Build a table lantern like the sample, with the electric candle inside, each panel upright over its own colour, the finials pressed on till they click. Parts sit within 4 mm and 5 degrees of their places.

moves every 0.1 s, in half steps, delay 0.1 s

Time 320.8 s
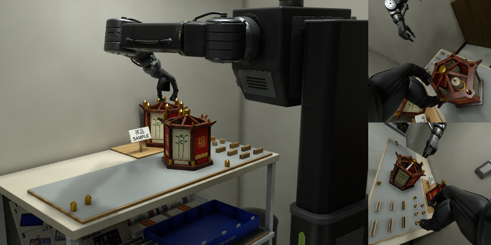C513 R559559678500600500400500492022t512516604i512563606m505536562r492534555l482533550e639507636 L479566627499600501419500441034t512483604i519437605m505437605r492466556l482467550e452509539

L418496373
L418498374
L416500374e474506388
L418502374e482504388
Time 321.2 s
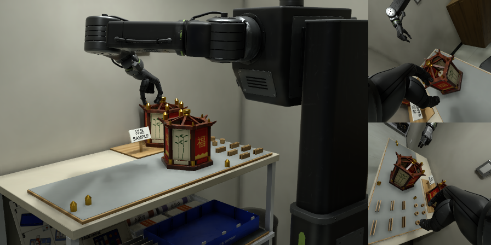C513 R559559678500600500400500492022t512516604i512563606m505536562r492534555l482533550e639507636 L466566607499600501419500442033t512483604i519437605m506437605r492466556l482467550e445510519

L418502374e489504394
L418504374e496504398
L418506374e501506403
L420510375e506506408
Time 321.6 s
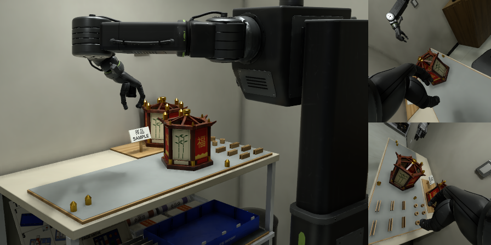C513 R559559678500600500400500492022t512516604i512563606m505536562r492534555l482533550e639507636 L452566587500600501419500442033t512483604i519437605m506437605r492466556l482467550e444510501

L420516375
L419522377
L419532377
L423548384
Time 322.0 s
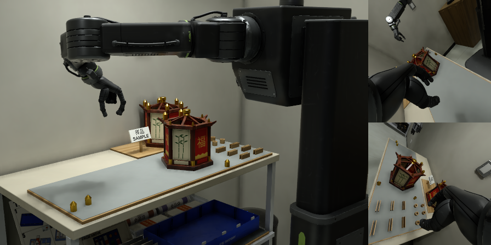C513 R559559678500600500400500492022t512516604i512563606m505536562r492534555l482533550e639507636 L439569568500600501419501442033t512483604i519437605m506437605r492466556l482467550e446512487

L433568395
L453596421
L473620447
L487632457e497530518
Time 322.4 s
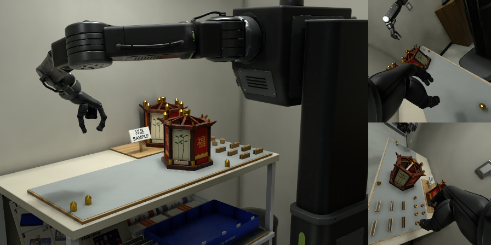C513 R559559678500600500400500492022t512516604i512563606m505536562r492534555l482533550e639507636 L429580552500600501419501442033t512484604i519437605m506437605r492466556l482467550e447515483

L494632451e497530518
L497618435
L495602424
L497578427
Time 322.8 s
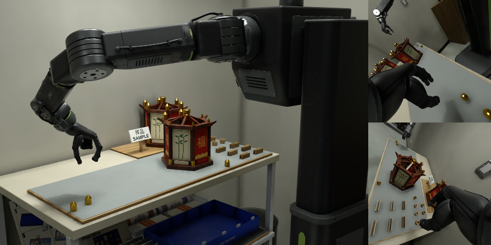C513 R559559678500600500400500492022t512516604i512563606m505536562r492534555l482533550e639507636 L427601544501600500419501442033t512484604i519437605m506437605r492466556l482467550e447520484

L498556439
L500532463
hold
L502504494
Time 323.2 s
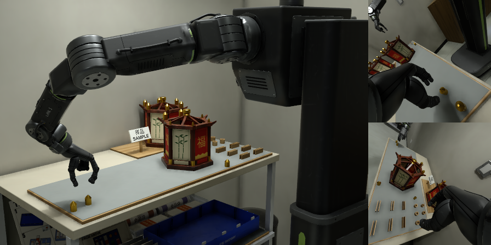C513 R559559678500600500400500492022t512516604i512563606m505536562r492534555l482533550e639507636 L427611535500600501419500442033t512484604i519437605m506437605r492466556l482467550e448522483

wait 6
L502500501
hold
L502500501
L502498501
hold
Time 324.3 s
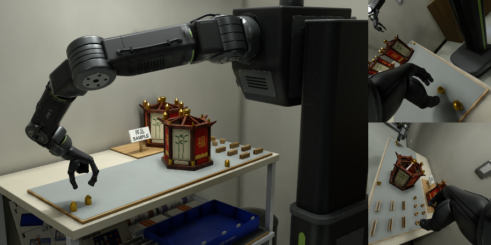C513 R559559678500600500400500492022t512516604i512563606m505536562r492534555l482533550e639507636 L427611535500600500419500442033t512484604i519437605m506437605r492466556l482467550e448523483

hold
L510514501
L515532504
L517546505
L514552504
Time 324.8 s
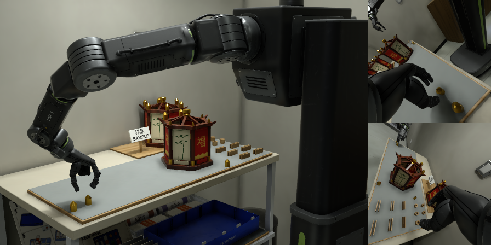C513 R559559678500600500400500492022t512516604i512563606m505536562r492534555l482533550e639507636 L428615536500600500419500442033t512484604i519437605m506437605r492466556l482467550e448524485

L508550500
L504546499
L502530499500500500500
L502516499
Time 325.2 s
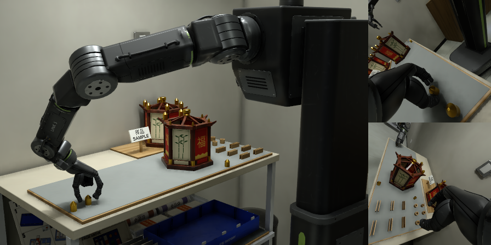C513 R559559678500600500400500492022t512516604i512563606m505536562r492534555l482533550e639507636 L429623536500600500419500442033t512484604i519437605m506437605r492466556l482467550e448529488

hold
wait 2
Lt501495500i498502500m499502500
Lt500495500i499502500
hold
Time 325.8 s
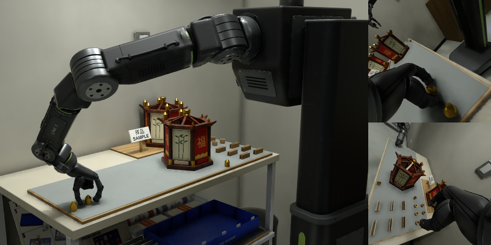C513 R559559678500600500400500492022t512516604i512563606m505536562r492534555l482533550e639507636 L429624536500600500419500442030t513481604i518438605m505438605r492466556l482467550e448529489

Lt500495500i500502500m499502500
hold
Lt501495500i500502500m499502500
Lt501495500i500502500m499502500
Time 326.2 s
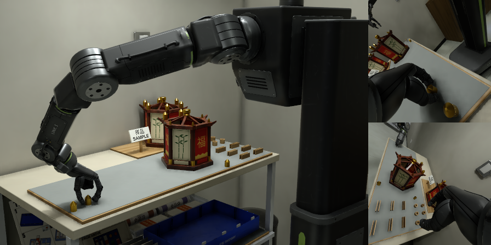C513 R559559678500600500400500492022t512516604i512563606m505536562r492534555l482533550e639507636 L429624536500600500419500442022t513475604i518440605m504441605r492466556l482467550e448529489

Lt501495500
Li500502500m500502500
hold
Li499502500m500502500
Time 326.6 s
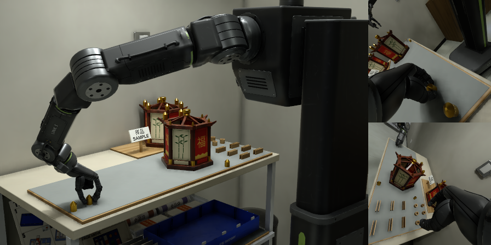C513 R559559678500600500400500492022t512516604i512563606m505536562r492534555l482533550e639507636 L429624536500600500419500442015t514471604i518442605m503443605r492466556l482467550e448529489

Lm500502500
Li500502500
Li500502500
hold
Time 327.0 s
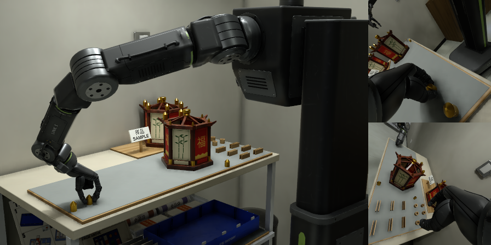C513 R559559678500600500400500492022t512516604i512563606m505536562r492534555l482533550e639507636 L429623536500600500419500442014t514471605i518444605m503445605r492466556l482467550e448529489

L500490506t499498499i500502500
L503476521
L503458536i500502500
L506444549t499497499i500503500m500502501e491472510
L514432556t499496499m500502500
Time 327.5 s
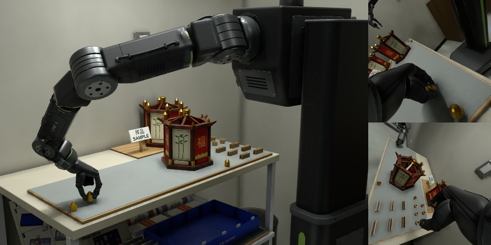C513 R559559678500600500400500492022t512516604i512563606m505536562r492534555l482533550e639507636 L429620540500600500419500442013t513470604i518445606m503445605r492466556l482467550e447527489

L528424557t499495499m500502500
L552426561i499501499m500502499
L575432570
L592440581
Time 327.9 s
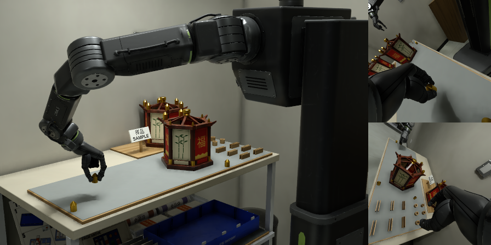C513 R559559678500600500400500492022t512516604i512563606m505536562r492534555l482533550e639507636 L434608550500600500419500442012t512470604i518445606m503445606r492466556l482467550e446521488

L601444585
L607448589e491482533
L609448589e490484545
L609450589e489484555
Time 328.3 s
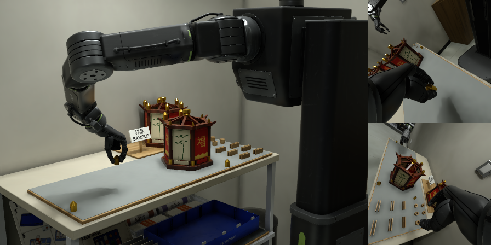C513 R559559678500600500400500492022t512516604i512563606m505536562r492534555l482533550e639507636 L450599564500600500419499442012t512469604i517445605m503445606r492466556l482467550e445518491

L609450589e490482561
L607452589
L607450589
L607452589
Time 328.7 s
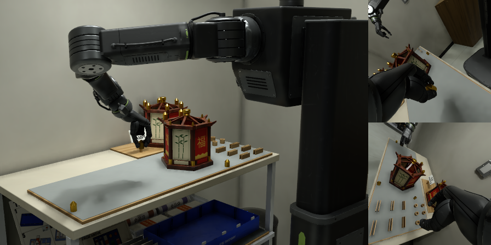C513 R559559678500600500400500492022t512516604i512563606m505536562r492534555l482533550e639507636 L468591578500600500419500442012t512469604i517445605m503445605r492466556l482467550e444516502

L609452589e503478598
L609454587e508472608
L609452589e516470612
L606456584e524470612
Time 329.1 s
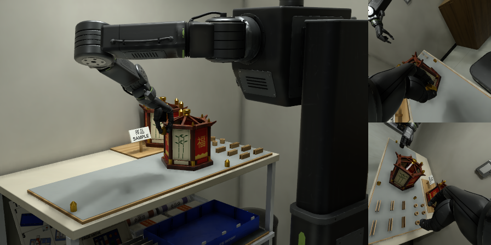C513 R559559678500600500400500492022t512516604i512563606m505536562r492534555l482533550e639507636 L485584593500600500419500442012t512469604i517445605m503445605r492466556l482467550e445511518

L602458583e529470607
L589466571
L570474556
L548484538
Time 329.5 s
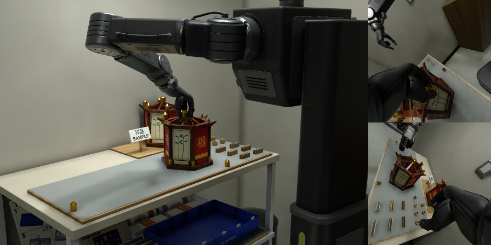C513 R559559678500600500400500492022t512516604i512563606m505536562r492534555l482533550e639507636 L501578606500600499419500442012t512469604i517445605m503445605r492466556l482467550e450507534

hold
hold
L502498499
hold
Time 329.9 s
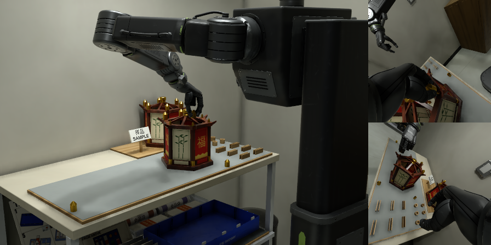C513 R559559678500600500400500492022t512516604i512563606m505536562r492534555l482533550e639507636 L506576610500600500419500442012t512469604i517445605m503445605r492466556l482467550e451506538

hold
hold
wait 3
L497500495
hold
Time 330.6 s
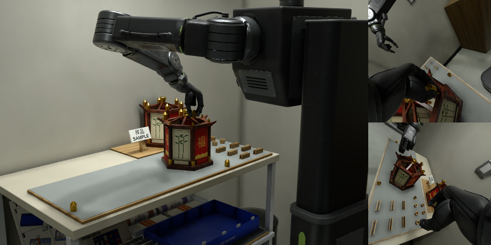C513 R559559678500600500400500492022t512516604i512563606m505536562r492534555l482533550e639507636 L506576610500600500419500442012t512469604i517445605m503445605r492466556l482467550e451506538

hold
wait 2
L499506496
L497512497
L497518497
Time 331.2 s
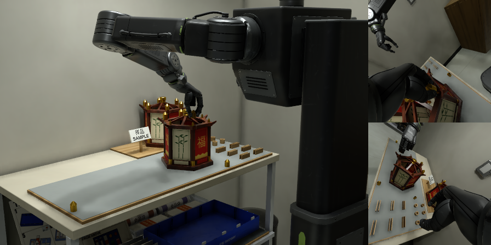C513 R559559678500600500400500492022t512516604i512563606m505536562r492534555l482533550e639507636 L505577610500600500419500442012t512469604i517445605m503445605r492466556l482467550e451507537

L497518497
L499518498
L499518498
L499520496
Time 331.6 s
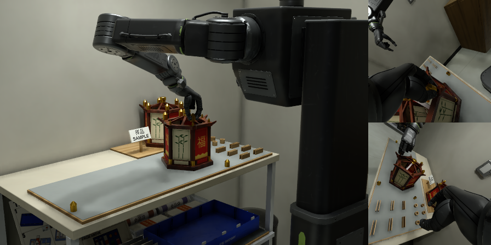C513 R559559678500600500400500492022t512516604i512563606m505536562r492534555l482533550e639507636 L505580610500600500419500442012t512469604i517445605m503445605r492466556l482467550e451509538

L499520496
hold
L501506498
hold
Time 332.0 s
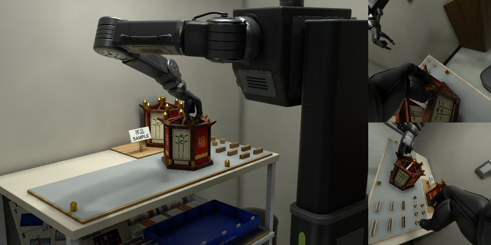C513 R559559678500600500400500492022t512516604i512563606m505536562r492534555l482533550e639507636 L505583610500600500419500442012t512469604i517445605m503445605r492466556l482467550e451511538

hold
hold
Lt499501500i500501500m500501500
Lt499500500i500501500m500501500
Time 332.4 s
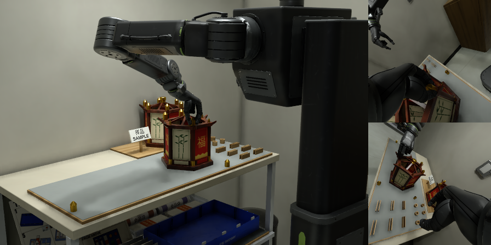C513 R559559678500600500400500492022t512516604i512563606m505536562r492534555l482533550e639507636 L505583610500600500419500442012t512470604i517445605m503445605r492466556l482467550e451511538

Lt500501500i500499500m500499500
L499496496i500498500m500498500
L499480496t500501500i500497500m500497500
L499456498t500502500i500497500m500497500e499474496
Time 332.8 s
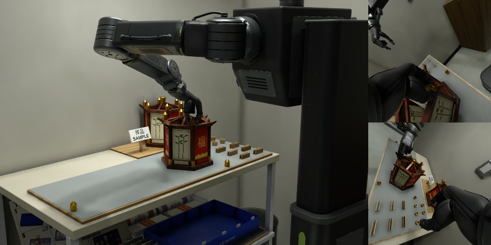C513 R559559678500600500400500492022t512516604i512563606m505536562r492534555l482533550e639507636 L505582610500600500419500442016t512471604i517442605m503443606r492466556l482467550e451510538

L497430497500498500500t500507500i500494500m500495500e497456489
L488414493500494500500t501512500i501493500m501493500
L454420479500492500500i502496500m502496500
L416440465500490500500i502500500m502499500
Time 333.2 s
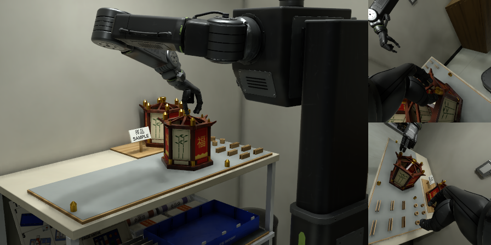C513 R559559678500600500400500492022t512516604i512563606m505536562r492534555l482533550e639507636 L503571609500600500420500440032t512481605i518436606m504437606r492466556l482467550e450503534

L384462453500488500500
L369478448500486500500e475508408
L365490447498484499500e480510412
L365496447498484499500e485510415
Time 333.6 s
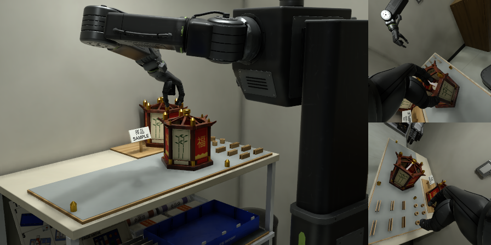C513 R559559678500600500400500492022t512516604i512563606m505536562r492534555l482533550e639507636 L480566601500600500426501433033t513484604i519437606m505437606r492466556l482467550e445504519

L367498446500486500500e490514423
L368500442499486502500e494512430
L370500436499488502500
L372500431498486501500
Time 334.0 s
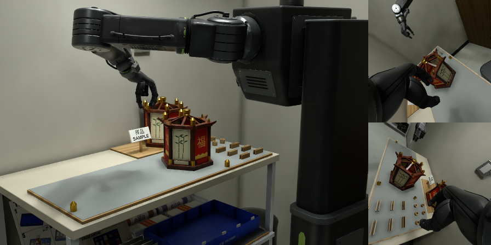C513 R559559678500600500400500492022t512516604i512563606m505536562r492534555l482533550e639507636 L462565594500600501430501428033t513484604i519437606m505437606r492466556l482467550e444506506

L375500425498486499500
L379500420500486500500
L383500413499486502500e505510443
L388500408499488502500e508506446
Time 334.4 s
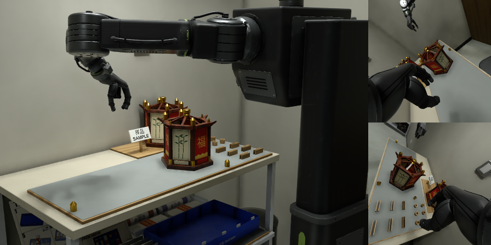C513 R559559678500600500400500492022t512516604i512563606m505536562r492534555l482533550e639507636 L441565582501600501436501423033t513484604i519437606m505437606r492466556l482467550e444509495

L394500401499488502500e510500449
L399500398499488502500
L404500394499486502500
L407502390498486501500
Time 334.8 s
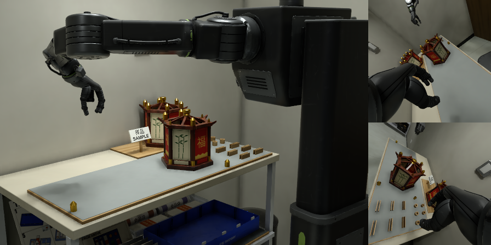C513 R559559678500600500400500492022t512516604i512563606m505536562r492534555l482533550e639507636 L424565566500600501442501419033t513484604i519437606m505437606r492466556l482467550e446509486

L410506389498486499500
L410514389498484499500
L413526390498484499500
L418544397498484501500
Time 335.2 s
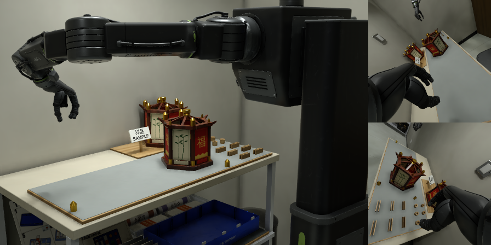C513 R559559678500600500400500492022t512516604i512563606m505536562r492534555l482533550e639507636 L408568546501600501450501414033t513484604i519437606m505437606r492466556l482467550e448511480

L437572417499486502500
L460600440499486502500
L493620457499488502500
L522626463498488501500e504526493
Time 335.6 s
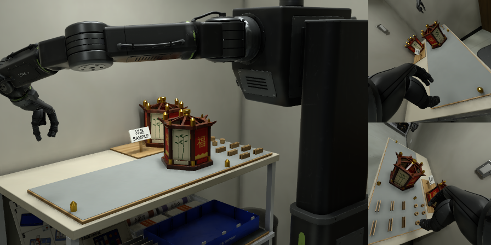C513 R559559678500600500400500492022t512516604i512563606m505536562r492534555l482533550e639507636 L401582537501600501456501410033t513484604i519437606m505437606r492466556l482467550e448515481

L548622459e510518478
L567612452499496502500
L577598446
L578586448
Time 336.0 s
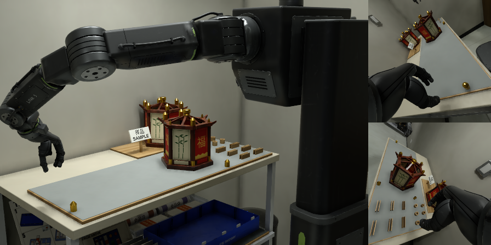C513 R559559678500600500400500492022t512516604i512563606m505536562r492534555l482533550e639507636 L411603529500600500459500409033t513484604i519437606m505437606r492466556l482467550e450518476

L566568454
L551550464
L532530480
hold
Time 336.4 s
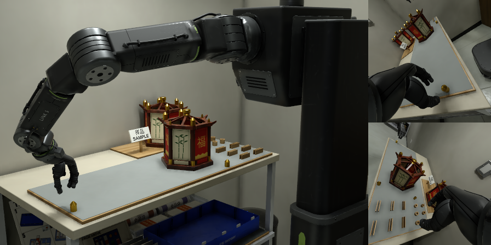C513 R559559678500600500400500492022t512516604i512563606m505536562r492534555l482533550e639507636 L419610523500600500458500409033t513484604i519437606m505437606r492466556l482467550e452519471

hold
hold
hold
hold
L502498499
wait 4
L504498501
hold
hold
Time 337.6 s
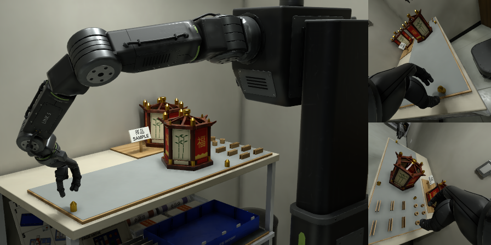C513 R559559678500600500400500492022t512516604i512563606m505536562r492534555l482533550e639507636 L419611523500600500458500409033t513484604i519437606m505437606r492466556l482467550e452519471

hold
L509514505
L514530510
L516546510
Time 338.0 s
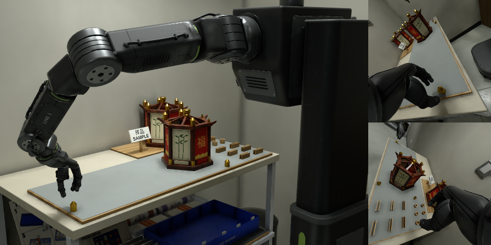C513 R559559678500600500400500492022t512516604i512563606m505536562r492534555l482533550e639507636 L420613524500600500458500409033t513484604i519437606m505437606r492466556l482467550e452519472

L512552507
L507552504
L504546501
L502532499
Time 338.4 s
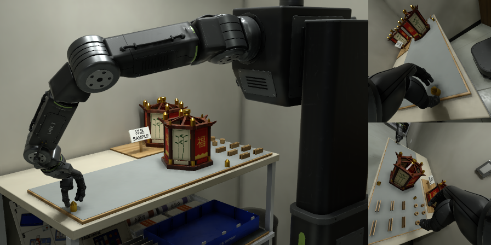C513 R559559678500600500400500492022t512516604i512563606m505536562r492534555l482533550e639507636 L422621525500600500458500409033t513484604i519437606m505437606r492466556l482467550e450524476

L502516499
hold
hold
hold
Lt500496500i499502500m499502500
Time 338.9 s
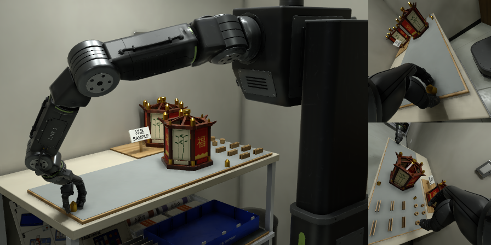C513 R559559678500600500400500492022t512516604i512563606m505536562r492534555l482533550e639507636 L422624525500600500458500409032t513483604i519438606m505438606r492466556l482467550e450525477

hold
Lt500496500
Lt500496500i499502500m499502500
Lt500496500m499502500
Lt501496500i500502500m499502500
